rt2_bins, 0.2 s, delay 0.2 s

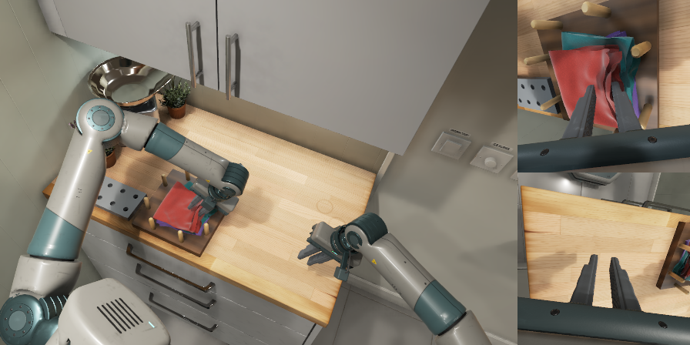R 504 -219 134, 4 38 -92, -1 93 38, 20. L 541 147 68, 0 48 -88, 0 -88 -48, 26. Base. Camera 17 -230 1092, 57 20 -79, 41 -91 6

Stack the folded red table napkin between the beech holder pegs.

0 128 128 128 128 128 128 215 128 119 127 116 129 129 211 128 128 128
